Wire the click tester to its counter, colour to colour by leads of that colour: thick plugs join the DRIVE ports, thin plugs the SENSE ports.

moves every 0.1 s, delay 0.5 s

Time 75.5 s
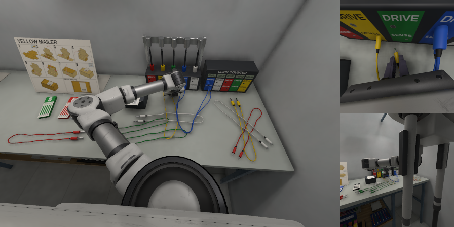C553 R506643396488586549597501523010e440580314 E504554

R505482480
R504476481
R502466486
R502457491
R503455496499502500500e500480499
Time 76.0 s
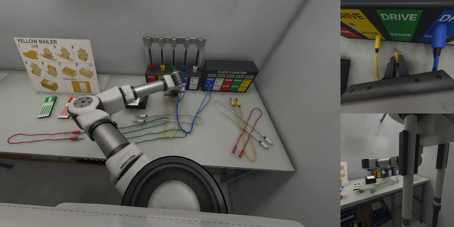C553 R507641394488586549597500523010e439579313 E504554

R505459500500506500500e501484499
R509474503500511500500e499490498
R514487505501516500500
R522496505501517500500
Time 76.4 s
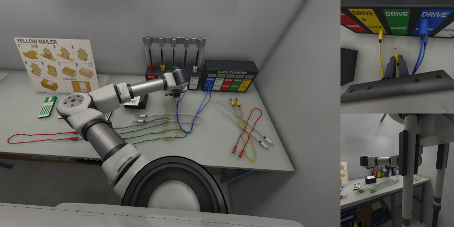C553 R508629387488586549597500523010e437570311 E504554

R530499503500515500500
R541500500500509500500
R549500497
R552500496e536500532
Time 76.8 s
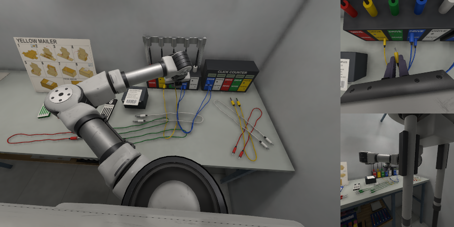C553 R513613387496587550600500507010e437565311 E504554

R553500496
R553501495
R553501495
R553500496
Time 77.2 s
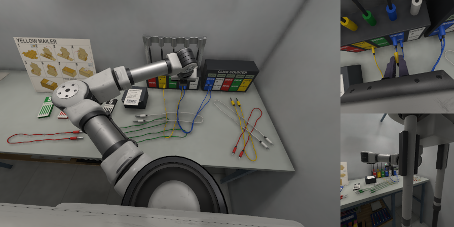C553 R527613388504586550600500493010e445564319 E504554

R553500497e546500521
R554500498e550503519
R554500499
R554500499
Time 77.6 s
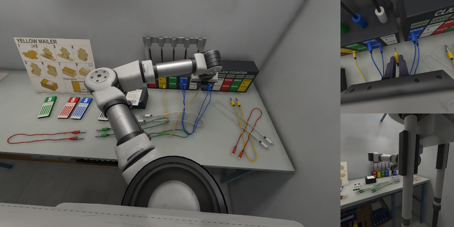C553 R550614385503586550600500493010e463564331 E504554

R553500499
R553500500
R553501502
R551504503e550506499
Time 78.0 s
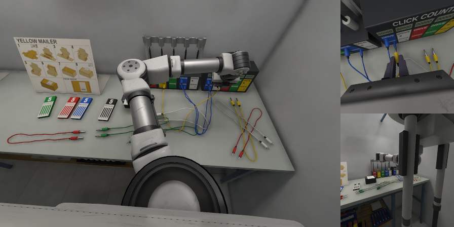C553 R574613384503586550600500493010e485564340 E504554

R547510504e546511497
R537521506
R526529508
R514534508500501499500
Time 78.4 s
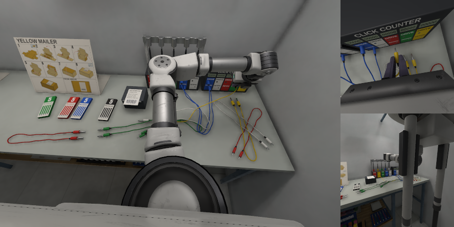C553 R597613384503586550600500494010e508563342 E504554

R506533508
R502527507
R501519505500500500500
R500511502
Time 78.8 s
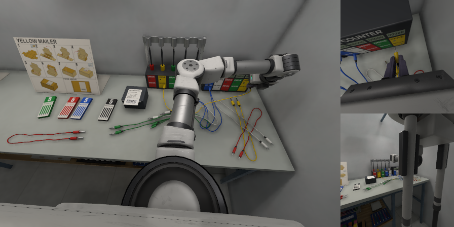C553 R615620386503586551600500494010e525569340 E504554

R500505501
R500502501
hold
R500501500
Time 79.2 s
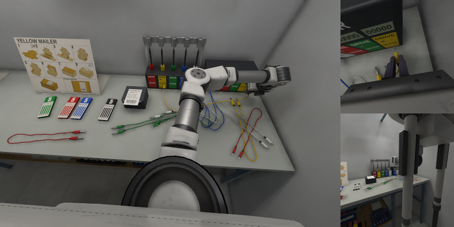C553 R618633389504586551600500493010e527575340 E504554

hold
hold
hold
hold
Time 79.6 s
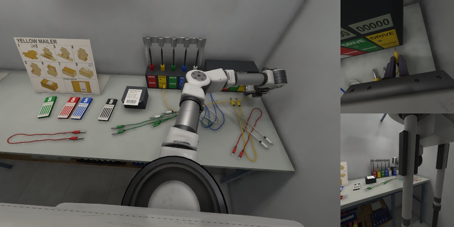C553 R618635390504586550600500493010e527576340 E504554

R501499504
R501499508
R501499509
R501500509
R501500511
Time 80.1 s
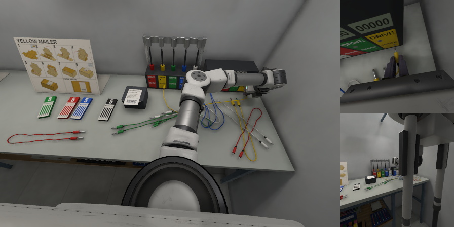C553 R618635390504586550600500493010e527576340 E504554

R501500514501500500500
R501500516503500500500
R501501517504500499500
R501500515
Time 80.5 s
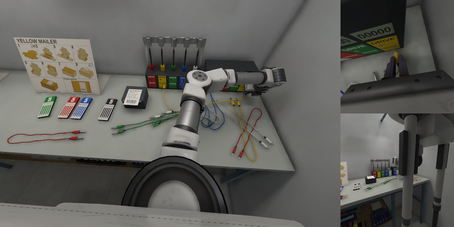C553 R618635392504586550600500493010e529576339 E504554

R501500514504500499500
hold
hold
R500500506502500498500
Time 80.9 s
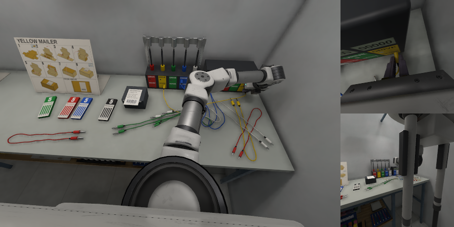C552 R619635396503587550600501493010e531576339 E504554

R500500500501500499500
R500500499
hold
hold
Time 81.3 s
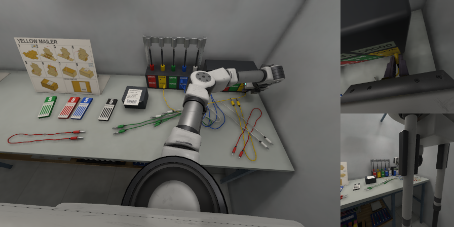C552 R619635396503587550600501493010e531576339 E504554

R500500500500500500510
R500500499500500500509
hold
hold
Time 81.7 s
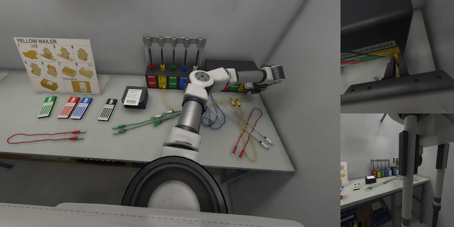C553 R619635396504586551600500493010e530576339 E504554

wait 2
R499494499
R499484495
R497472489500496500500
R494463483499490500500e497484500
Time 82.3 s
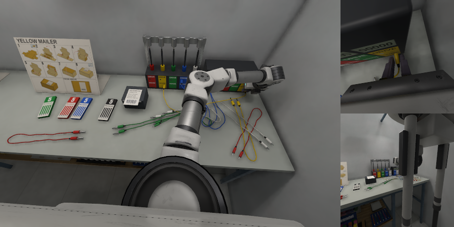C553 R619635396504586551600500493019e530576339 E504554

R488466477499480500500
R480479472500467500500
R476491470500458501500
R475498469499454501500e519493494
